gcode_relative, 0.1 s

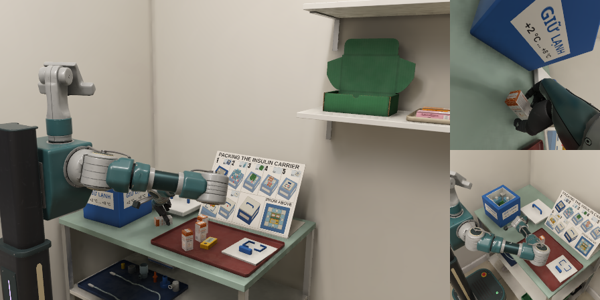R 487 -45 20, 36 -15 -92, 49 87 5, 30, tips 15 15 124, 15 76 126, 7 44 74, -10 40 66, -21 39 59. Base. Camera -716 -1089 677, 83 52 -22, 54 -84 2

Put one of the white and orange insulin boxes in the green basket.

G91 G1 X-6.1 Y3.5 Z-0.3 A-2.5 B-2.6 C-0.6 S27.9
